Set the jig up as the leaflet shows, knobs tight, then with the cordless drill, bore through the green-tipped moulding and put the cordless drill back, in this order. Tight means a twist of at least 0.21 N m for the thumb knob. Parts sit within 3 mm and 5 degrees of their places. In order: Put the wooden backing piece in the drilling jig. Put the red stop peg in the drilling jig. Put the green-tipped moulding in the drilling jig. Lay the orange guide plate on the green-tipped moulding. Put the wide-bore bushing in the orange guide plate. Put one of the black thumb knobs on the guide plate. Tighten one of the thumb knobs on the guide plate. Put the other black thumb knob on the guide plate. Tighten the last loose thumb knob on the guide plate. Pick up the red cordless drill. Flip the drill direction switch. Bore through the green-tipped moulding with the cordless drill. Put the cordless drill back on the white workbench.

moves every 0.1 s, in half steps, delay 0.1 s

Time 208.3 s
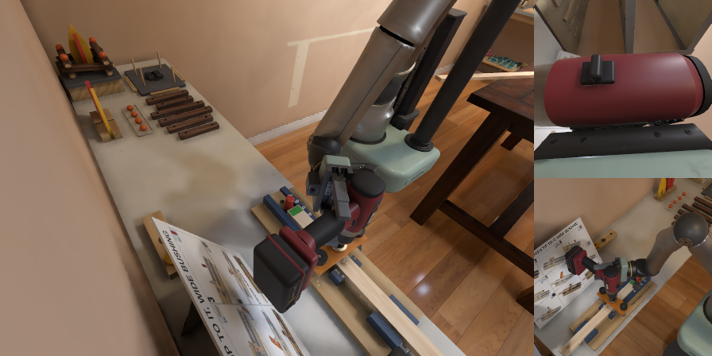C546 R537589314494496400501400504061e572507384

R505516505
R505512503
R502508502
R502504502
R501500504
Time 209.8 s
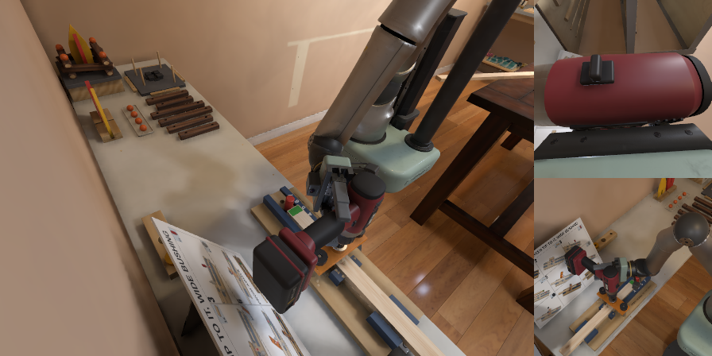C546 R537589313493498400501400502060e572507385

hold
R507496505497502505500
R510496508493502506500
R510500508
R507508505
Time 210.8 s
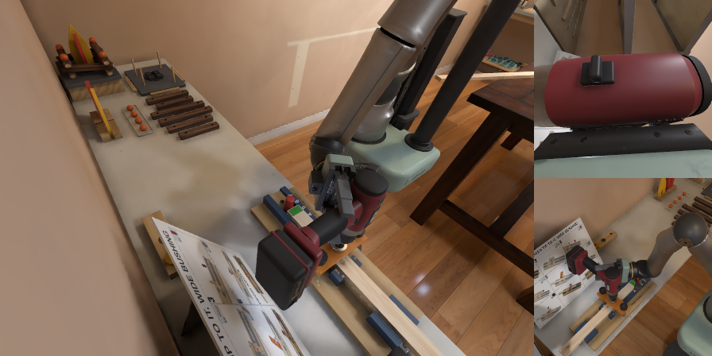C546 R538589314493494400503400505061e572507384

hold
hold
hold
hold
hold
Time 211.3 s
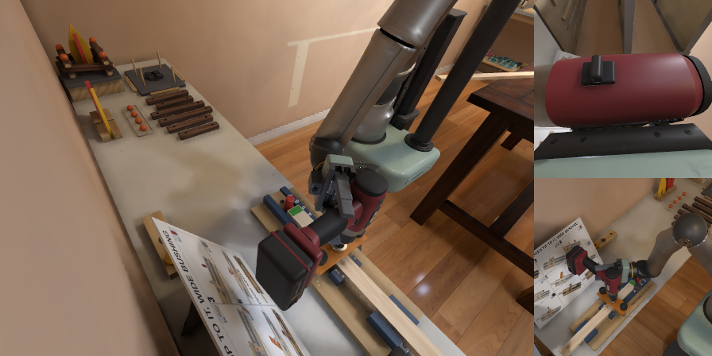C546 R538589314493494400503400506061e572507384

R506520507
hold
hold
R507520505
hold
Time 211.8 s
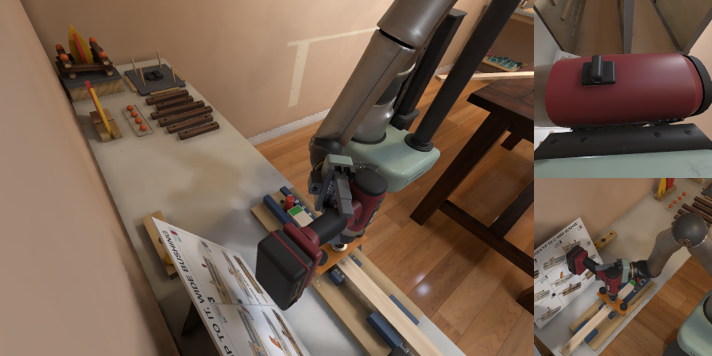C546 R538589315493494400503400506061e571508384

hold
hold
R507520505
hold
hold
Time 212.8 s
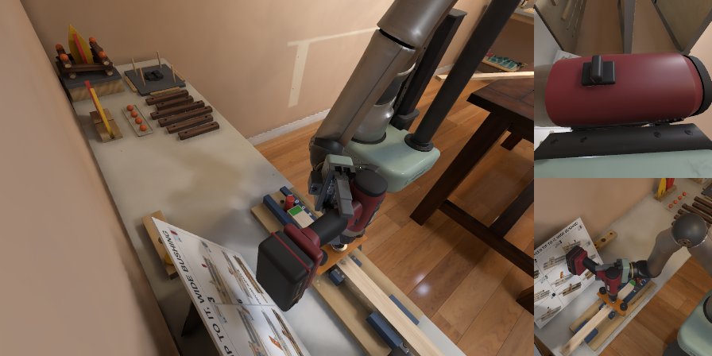C546 R538589314494494400504400506061e571508384

hold
R508522506
R510524506502502500490
R507522505500502502490
R507520505500502502490
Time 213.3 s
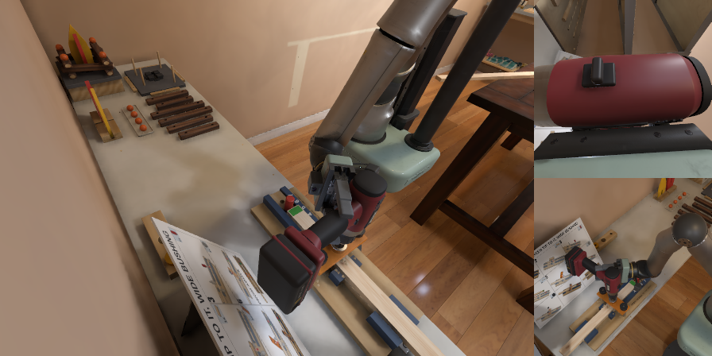C546 R538589315493494400503400505061e571507384

R507522505502502500490
R507524505502502500490
R507522505500502502490
R508520506500502502490
R507516505500502502490
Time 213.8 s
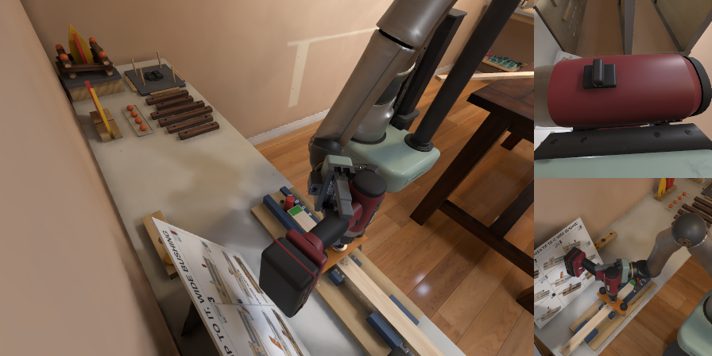C546 R538589314494494400503400506059e571508384

R505514503500502502490
R504508501500502502490
R502504502500502502490
R502502502498502502490
R503500503
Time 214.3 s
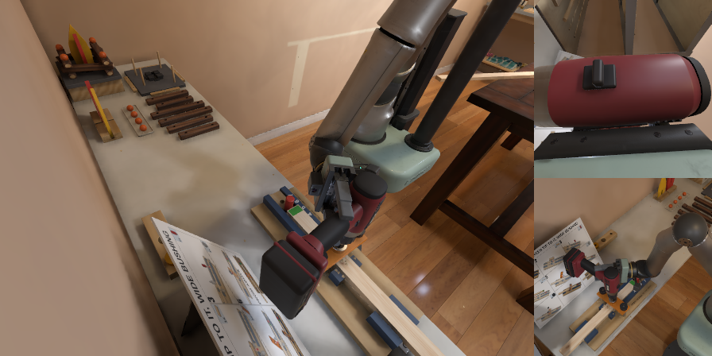C546 R538589314493495400503400504061e571507384

hold
R500500502
hold
hold
hold
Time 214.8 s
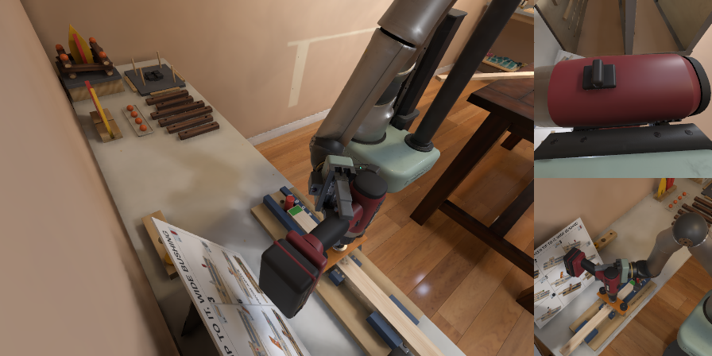C546 R538589314493495400503400505060e571507384

hold
hold
hold
hold
hold
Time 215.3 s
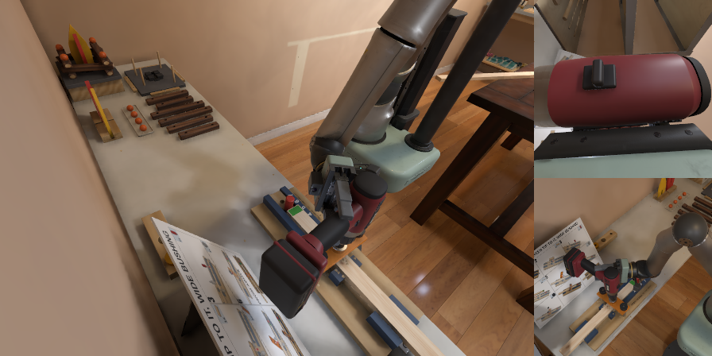C546 R538589314492496400503400504061e572507385

hold
hold
hold
hold
hold
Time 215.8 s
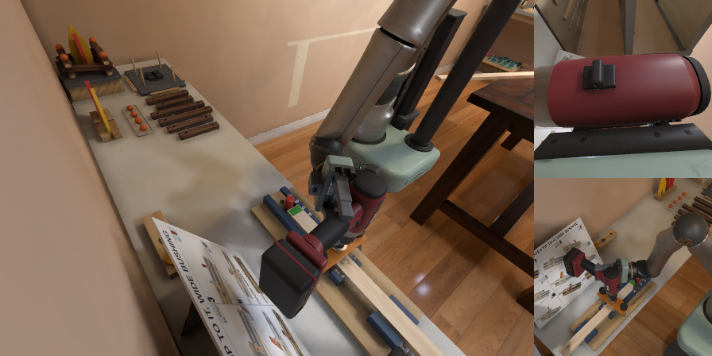C546 R538589314493495400503400504060e571507384

hold
R502500502498500502500
hold
hold
hold
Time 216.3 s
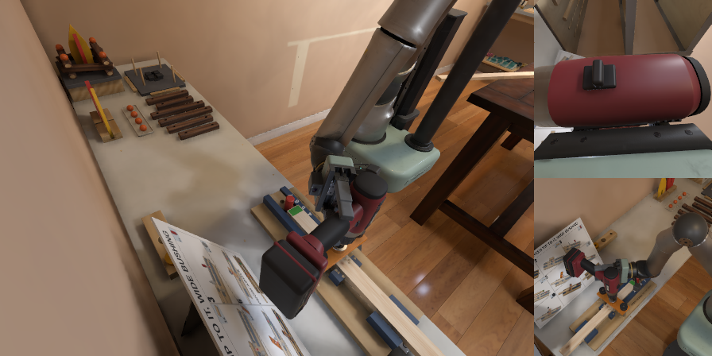C546 R538589314493495400503400504061e572507385

hold
hold
hold
R502496502
R501492504
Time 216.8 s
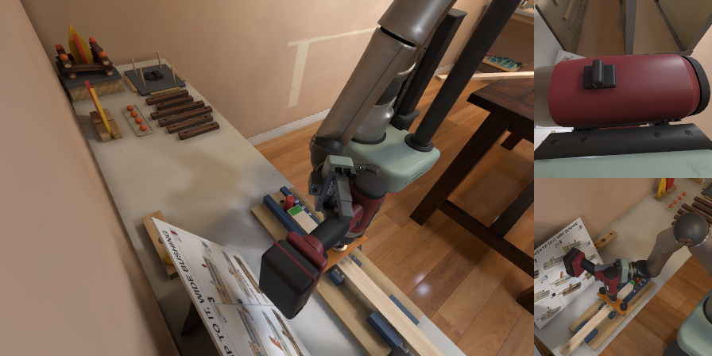C546 R538589314493496400503400504060e572507385

R501488504
R500486502
R500484502497500503500
R500484502
hold
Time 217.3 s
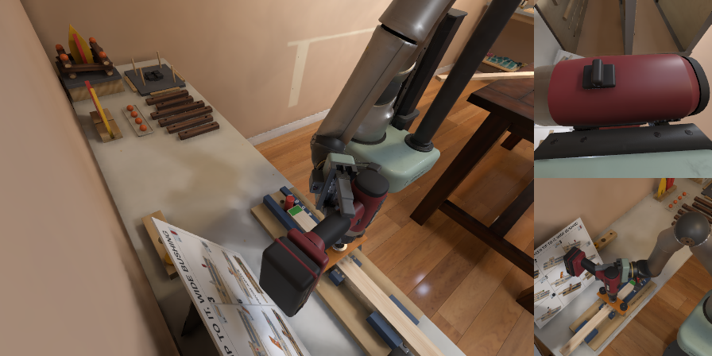C546 R538588315493496400504400504060e572506386

hold
hold
hold
hold
hold
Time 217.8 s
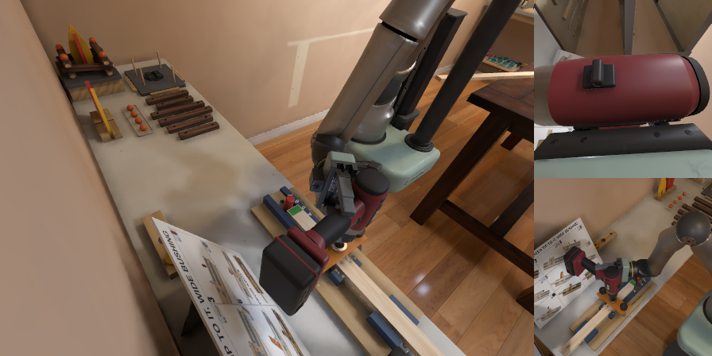C546 R538587315493496400504400504060e572506386

hold
hold
hold
hold
hold
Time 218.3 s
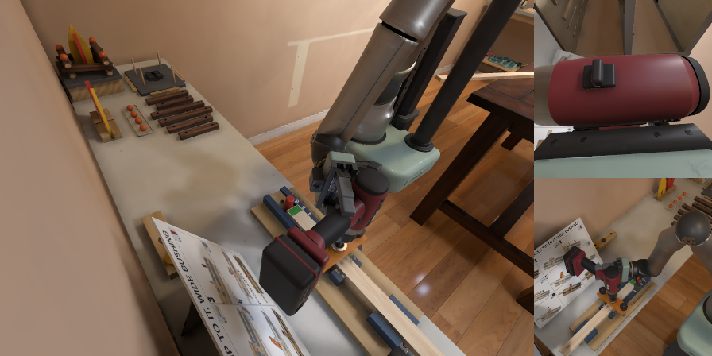C546 R538587315493495400504400504060e572506386

hold
hold
hold
hold
hold
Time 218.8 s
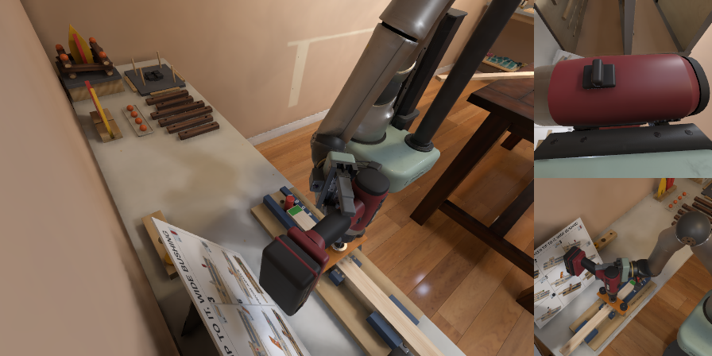C546 R538587315493495400504400504060e572506386

hold
hold
hold
hold
hold
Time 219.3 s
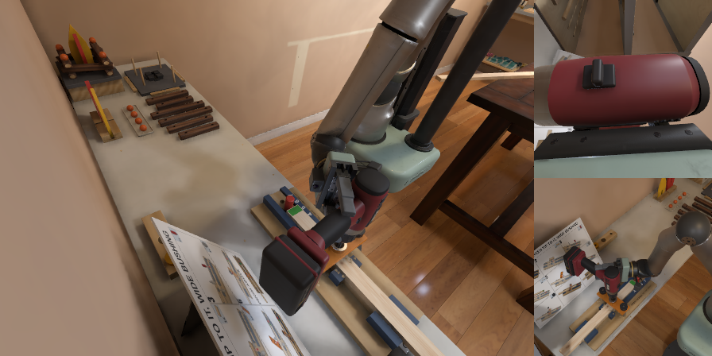C546 R538587315493495400504400504060e572506386

hold
hold
hold
hold
hold
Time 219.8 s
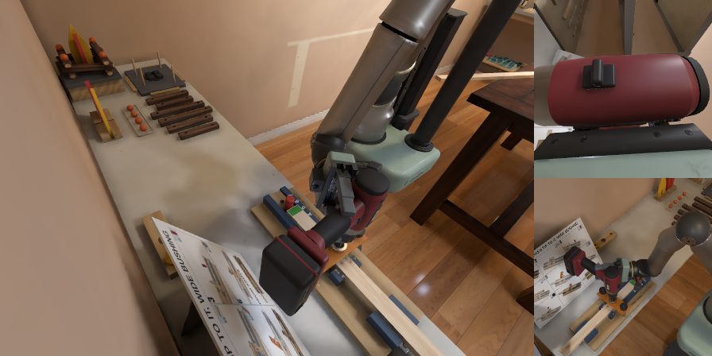C546 R538587315493495400504400504060e572506386

hold
hold
hold
hold
R498490502
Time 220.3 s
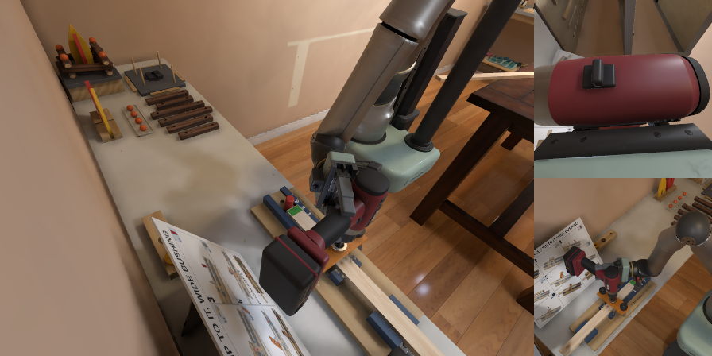C546 R538587315493495400504400504060e572506386

R497486505
R498482502
R500482500
R502478500
R500476502e511490512
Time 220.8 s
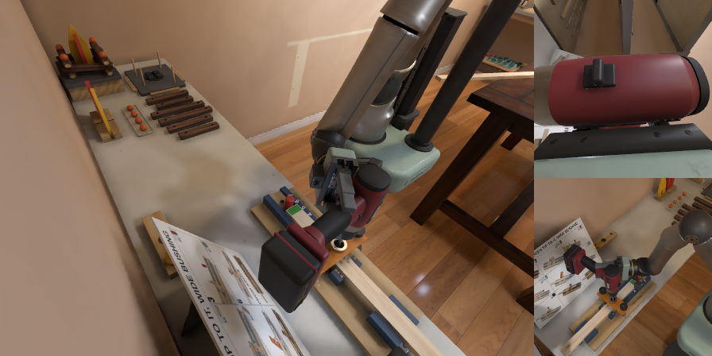C546 R538585315493496400504400504060e573504389

R500468502
R502460500
R500450500
R500448500
R502450502
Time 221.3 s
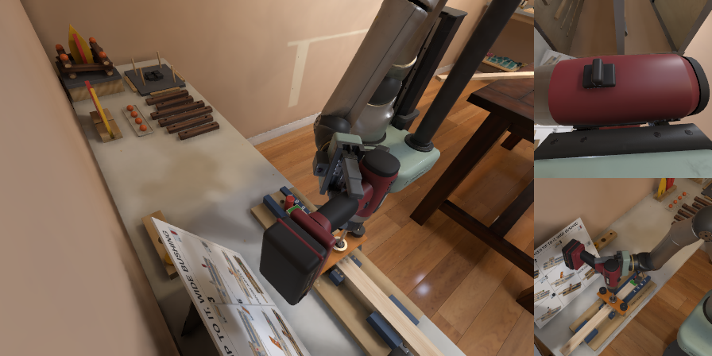C546 R538576315493496400504400504060e576499397

R500454502495500503500
R500470500
R500486500
hold
hold
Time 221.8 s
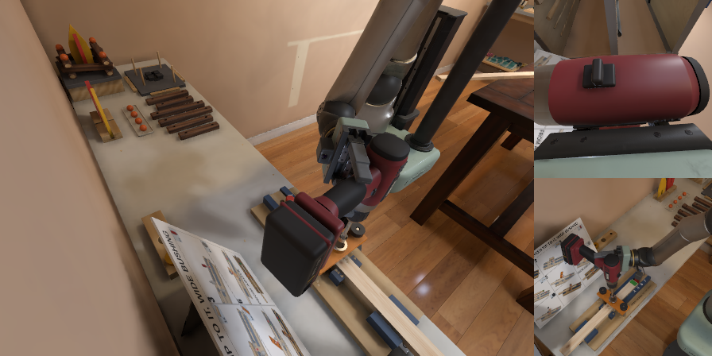C546 R538569315493495400505400505060e578495405

hold
hold
hold
R500492502
hold
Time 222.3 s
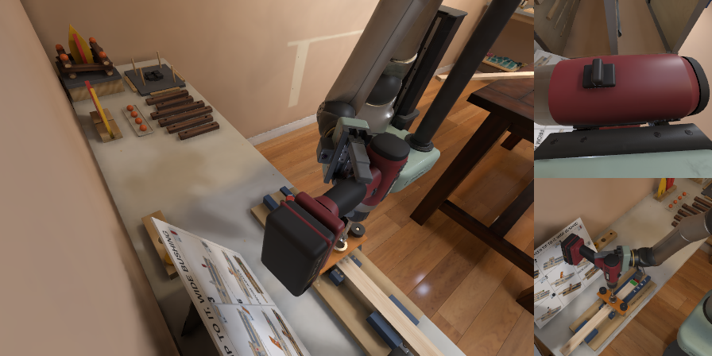C546 R538569315493495400505400505060e578495405

hold
hold
hold
hold
hold
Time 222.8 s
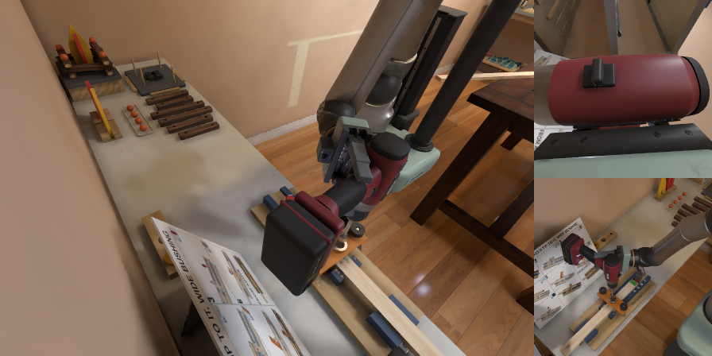C546 R538569315493495400505400505060e578495405

hold
hold
hold
hold
hold
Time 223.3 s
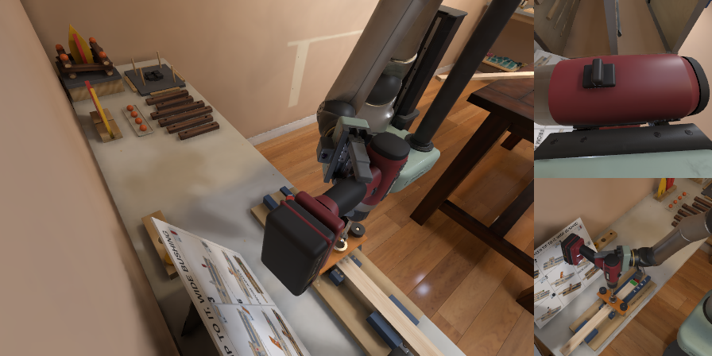C546 R538569315493495400505400505060e578495405

hold
hold
hold
hold
hold
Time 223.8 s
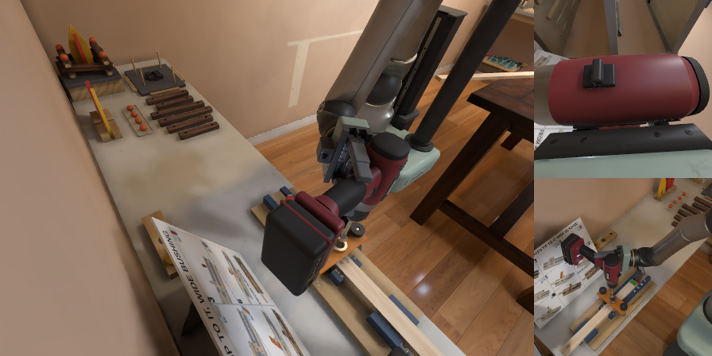C546 R538569315493495400505400505060e578495405

hold
hold
hold
hold
hold
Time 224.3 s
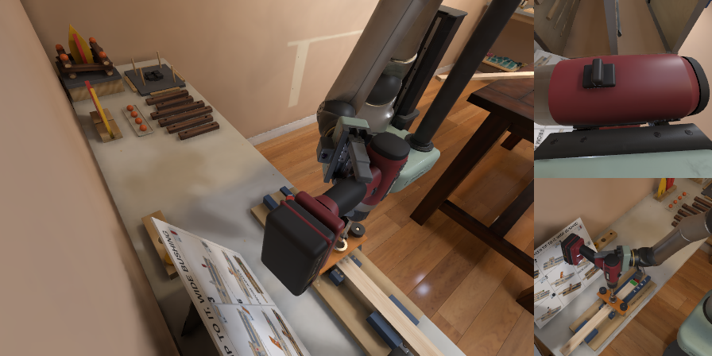C546 R538569315493495400505400505060e578495405

hold
hold
hold
hold
hold
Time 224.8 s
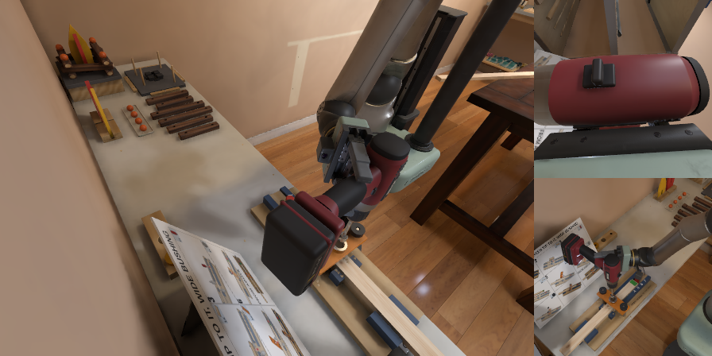C546 R538569315493495400505400505060e578495405

hold
hold
hold
hold
hold
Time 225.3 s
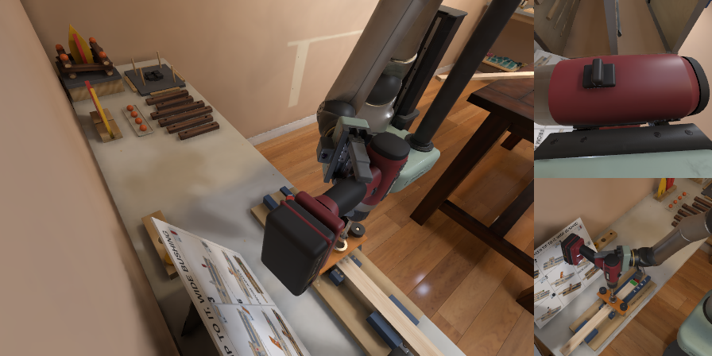C546 R538569315493495400505400505060e578495405

hold
hold
hold
hold
hold
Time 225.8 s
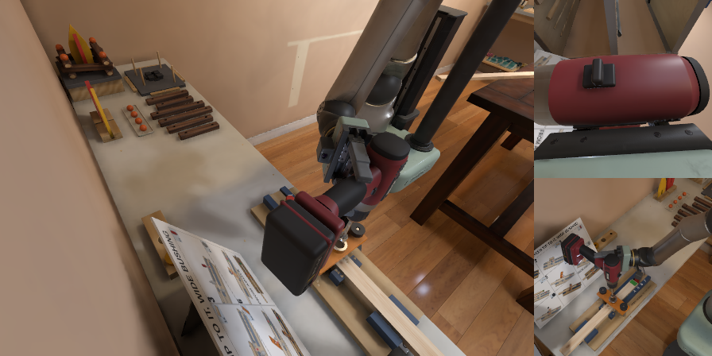C546 R538569315493495400505400505060e578495405

R492488512503500503500
R481484525508500508500
R467494544516502517500
R457514555523502521500
R454520560526502523500
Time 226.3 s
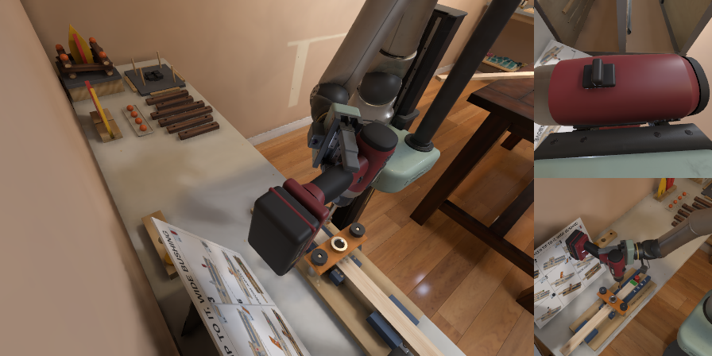C546 R533569322493507400513401492060e578492412

R454520558526502523500
R457518553526500523500
R460518550526498523500
R462518548526500523500
R465516543524500523500
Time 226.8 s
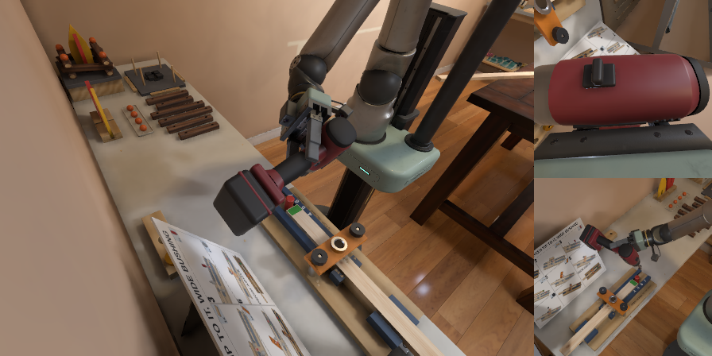C546 R520577337490533406533412466060e578490422

R466514541524498525500
R468516538526498525500
R467514536526498525500
R469514534526498525500
R471512533526498525500
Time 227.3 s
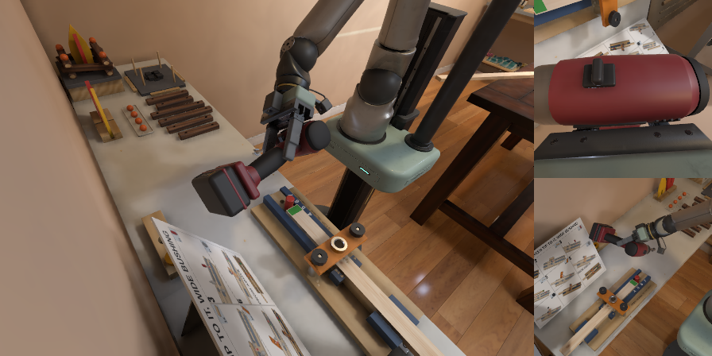C546 R511583347483554418551434446060e579489427

R473512533526498523500
R472510531526498525500
R472510529526496525500
R474510529526496525500
R472512531526498525500
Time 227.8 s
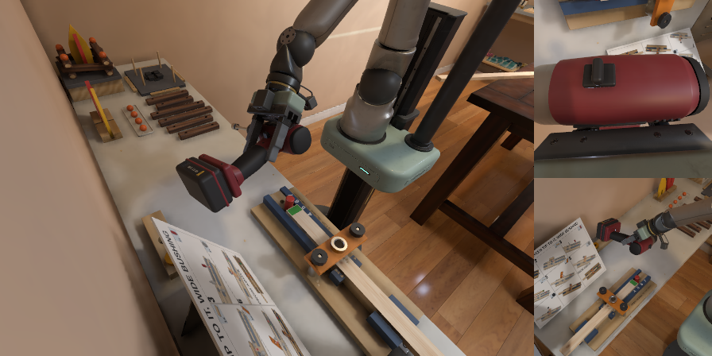C546 R503589355472569434565463434060e579489428

R474510531527496527500
R476508528529496526500
R475508526528496524500
R475510526526496525500
R474510529527496527500e502506481
